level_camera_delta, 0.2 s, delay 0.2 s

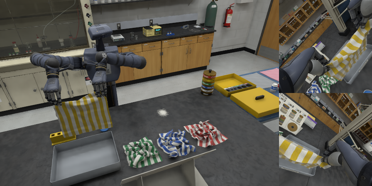R -470 539 813, 4 98 -18, 19 -19 -96, 0, tips 16 40 126, 23 54 127, 3 52 127, -13 47 122, -27 48 109. L -264 538 872, 0 98 -19, 6 19 98, 0, tips 15 -35 125, 21 -48 125, 4 -49 127, -13 -47 122, -28 -49 109. Base. Camera 899, -3 52 85, 100 5 0

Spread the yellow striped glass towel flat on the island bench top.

R543509569503504500501t502528489i497484494m501491495r500500500l500500500 L545511558503504500500t502475490i498513494m500509495r500500500l500499500 B500500500
